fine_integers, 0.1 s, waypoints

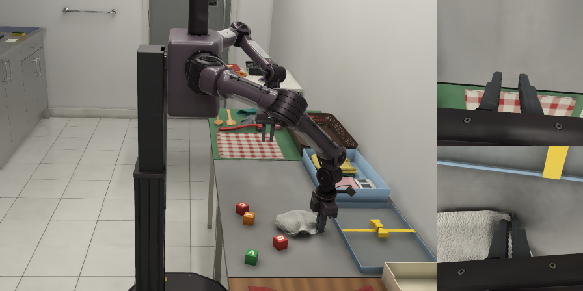R 486 -276 816, -1 8 -100, 19 -98 -9, 4. L 370 249 942, 0 0 -100, -100 0 0, 22. Base. Camera 14 -1778 1705, 7 93 -37, 100 -6 4
48586,-27557,81591,-30420,-2990,95,446,37008,24856,94172,-22214,22183,26,2154,0,0,0

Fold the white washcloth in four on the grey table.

48403,-27430,82455,-30450,-3034,183,572,37021,24814,94179,-22261,22222,75,2154,7,-26,-4
